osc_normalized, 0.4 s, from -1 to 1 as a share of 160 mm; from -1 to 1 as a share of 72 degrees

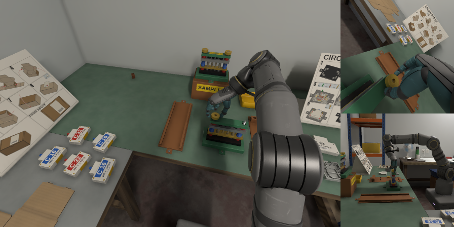R 470 118 937, 0 0 -100, -24 97 0, 20, tips 13 17 105, 13 62 106, 5 36 62. Base. Camera 21 178 1345, 71 17 -69, 23 -97 0

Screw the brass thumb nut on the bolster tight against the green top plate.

[0.000, -0.003, 0.001, 0.000, 0.000, 0.000, 0.68, 0.001, 0.036, 0.000, 0.002, -0.042, 0.000, 0.000, 0.000, 0.000, 0.000, 0.000, 0.000]
